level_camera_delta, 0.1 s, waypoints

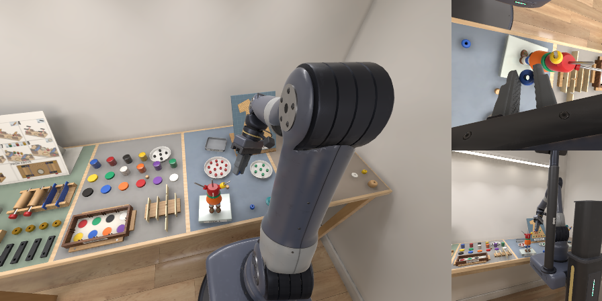R 45 490 352, -31 82 -49, -68 -55 -49, 19. Base. Camera 700, 0 74 67, 100 0 0

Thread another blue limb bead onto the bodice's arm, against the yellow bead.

R481477477502495513492 B500500500
